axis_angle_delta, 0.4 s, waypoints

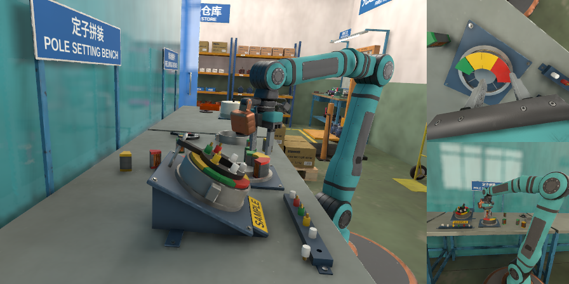R 309 338 101, 0 1 -100, -89 45 0, 51. Base. Camera 139 1194 321, 35 -91 -23, -93 -37 6

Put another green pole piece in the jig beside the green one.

position: 6.6 -15.9 -1.2; rotation: -0.02 0.05 -1.00 4.2
base: 0.0 0.0 0.0
